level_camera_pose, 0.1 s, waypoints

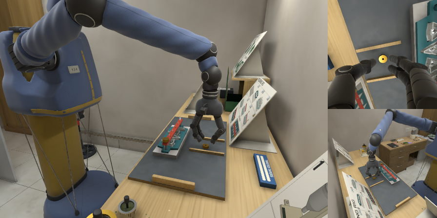R 178 365 714, -1 100 0, -83 -1 55, 31, tips 0 -28 177, 15 26 178, -15 26 178. Base. Camera 428, 0 31 95, 100 2 0
R545591429499600500417499555031t500500500i500500500m500500500 B500500500

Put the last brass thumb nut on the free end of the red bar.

R545591429499600500417499555032t500499500i500500499m500501501
